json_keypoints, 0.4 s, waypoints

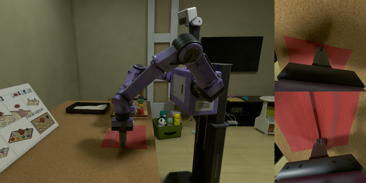R 462 72 13, 0 0 -100, 99 -16 0, 2. L 494 265 13, 0 0 -100, 99 -17 0, 2. Base. Camera 505 924 410, -12 -97 -22, -99 12 -1
{"right": {"points": [462.0, 71.5, 133.3, 451.4, 73.5, 13.3, 473.0, 69.9, 13.3]}, "left": {"points": [494.3, 264.7, 133.3, 504.7, 262.9, 13.2, 483.0, 266.5, 13.3]}, "base": [0.0, 0.0, 0.000]}

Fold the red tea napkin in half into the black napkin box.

{"right": {"points": [466.3, 71.8, 173.6, 454.8, 75.2, 53.6, 477.1, 71.1, 53.5]}, "left": {"points": [499.5, 264.6, 173.4, 511.6, 264.2, 53.5, 489.5, 268.1, 53.4]}}
